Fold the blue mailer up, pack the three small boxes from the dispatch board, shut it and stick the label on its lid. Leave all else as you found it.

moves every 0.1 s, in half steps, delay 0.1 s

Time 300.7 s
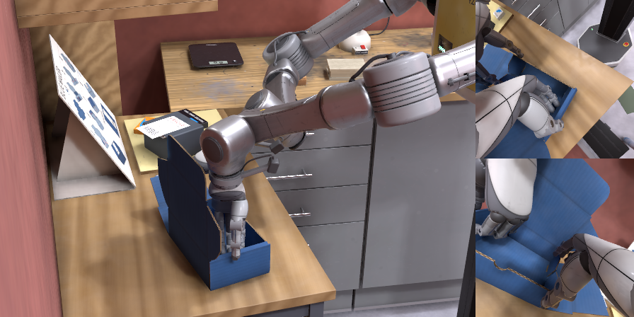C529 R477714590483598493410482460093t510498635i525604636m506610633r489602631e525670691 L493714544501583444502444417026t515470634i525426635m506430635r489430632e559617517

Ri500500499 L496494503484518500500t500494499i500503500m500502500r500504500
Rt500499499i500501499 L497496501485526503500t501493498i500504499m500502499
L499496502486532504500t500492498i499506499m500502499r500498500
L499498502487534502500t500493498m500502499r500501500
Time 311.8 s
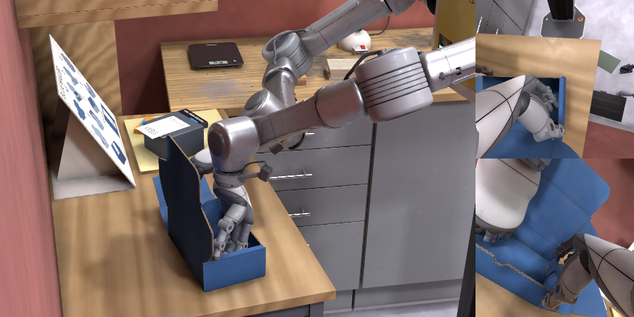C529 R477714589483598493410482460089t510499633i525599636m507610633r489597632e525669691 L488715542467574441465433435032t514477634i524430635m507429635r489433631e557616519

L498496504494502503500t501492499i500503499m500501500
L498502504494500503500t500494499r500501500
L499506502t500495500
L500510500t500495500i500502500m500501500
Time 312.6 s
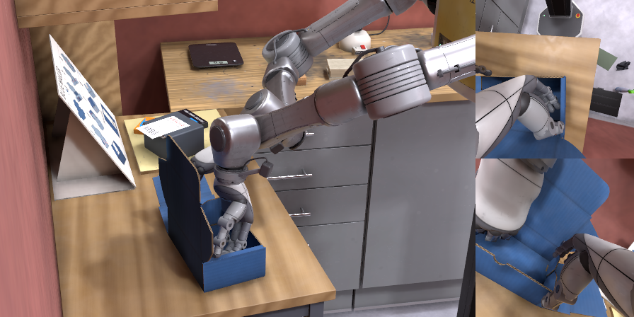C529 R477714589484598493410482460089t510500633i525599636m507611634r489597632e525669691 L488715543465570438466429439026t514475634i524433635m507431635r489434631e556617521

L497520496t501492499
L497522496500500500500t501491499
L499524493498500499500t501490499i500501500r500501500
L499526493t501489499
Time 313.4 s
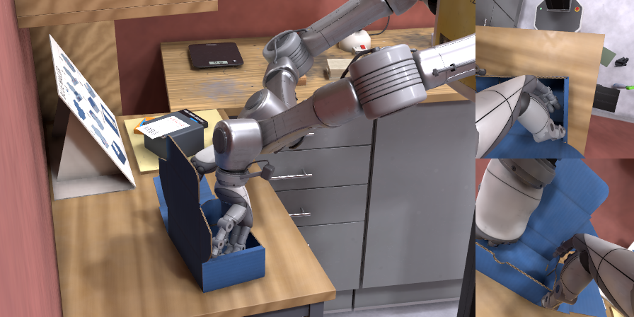C529 R478714590484598493410482460089t510500634i525599636m507611634r489597632e525669691 L487718544463566434469425442037t513485634i524434635m507431634r489435631e555619524

L499528488502500496500t502481498
L499526488t503480498
Lt503479498
Rt500501501 L501524489t503479498
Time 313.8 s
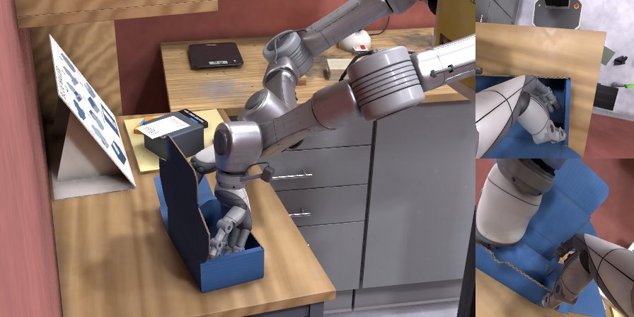C529 R478714590484598493410482460089t510500633i525599636m508612634r489597632e525669691 L486719544462564433469423443039t512488634i524434635m507431634r489435631e554619524

Lt503478498
Lt503478498
Rt500505501i500499500 Lt503477498
Rt500510501i500496500m499490502 L501518489t503477498
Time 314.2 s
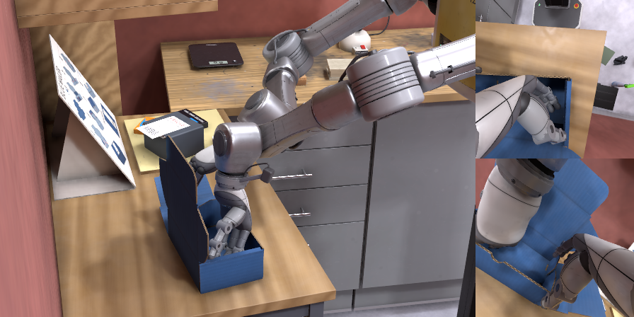C529 R478714589484598493410482460090t510499634i525599636m508612634r489597632e525669691 L486719544462564433469423444041t512489634i524434635m507431634r489435631e554620525

Rt501516500i500493500m499488501 L500510487506502494500t503477498
Rt501519500i500492500m499487502 L500504484507504495500t503477498
Rt500515500i500496500 L499502486506504497500t503479498
Rt500510500i500501500m498488502r500499500 L499498486505504496500t502481498
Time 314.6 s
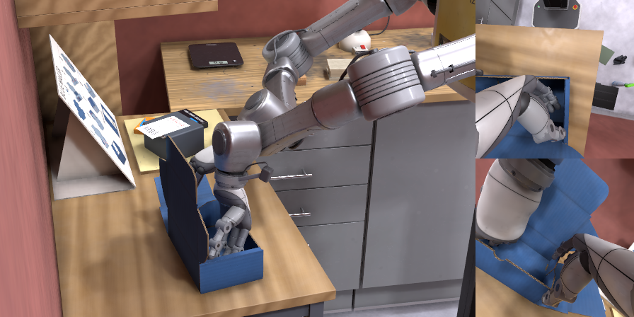C529 R478714590484598493410482460081t511504634i525591636m508612633r489597632e525669691 L486718543461565435467424444035t513483634i524434635m507431634r489435631e555618523

R499514497504504493500t500506500i500503500m498489502 L500496487505504496500t502483498
R497514496504508493500t500505500i500504500 L500494487507502495500t502486498
R498514495502508492500t500502500i500506500m498491502r500503500 L501492489510502494500t501488499
R500512496502508492500t500499500i500508500m498493502r500506500 L501492489511500492500t501491499
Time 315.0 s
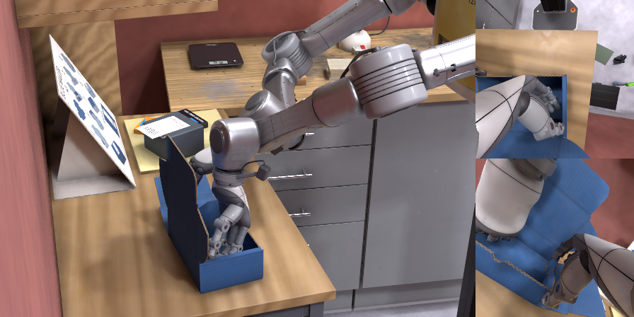C529 R477714589484598493409482462087t510500634i525598636m508609633r489598632e525670690 L485715542461569439463428441025t515473634i524434635m507431634r489435631e556617521

R500514496502508492500t500498500i500507499r500507500 L501490489515500490500t500493499
R499514497m499493502 L499490488515500490500t500494499i500500499r500499500
R500514500m499493503 L499492488514500492500t500497500i500498500m500499501r500496500
Rt500499500i500503500m499495503r500502500 L500496491511500492500t500501501i501497501m500498501r500494500
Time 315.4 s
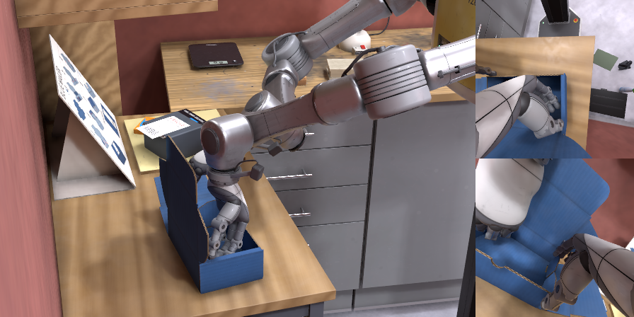C529 R477714588484598494408482465092t510497633i525603635m507607634r489604632e525670688 L485713541465576446459436435021t515468633i524431635m507431635r489434631e557616520

R500514500504504493500m499495503 L502500492508502493500i501497501m500497501r500494500
R498514499t500499501i500503501m499496503r500503500 L502502492505502496500t500503501i501497501m500498500
R498512499t500499501i500502500m499497503
R498512499501502494500t500499501m499499503r500503500 Li501498500
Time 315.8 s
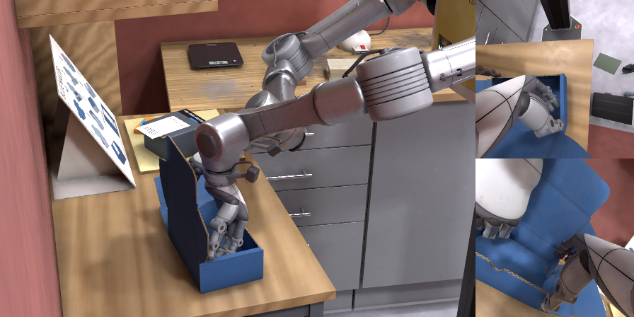C529 R476713587484598494408483466096t509494634i525607636m506605636r489607632e525669687 L485713540466580450456439433027t515471635i525429636m507428635r489428631e557617519

Rt500499500i500502500m499501502
R497514501m499503501
Rm500504501 Li500498500
Rm500504501
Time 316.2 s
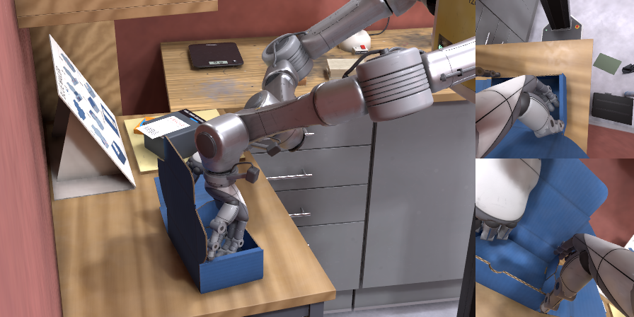C529 R476713587483598494407482467101t509492633i525609636m506610635r489609632e525669686 L485713540466579449457439433028t515472635i525427635m507428635r489428631e557617519

L501502498501500498500i500499500
Rt500502501m500500501 Lt500499499
Rt500507502i500497501m501498501r500497499
Rt500513502i500494501m501496500 L501502498500498500500r500499500
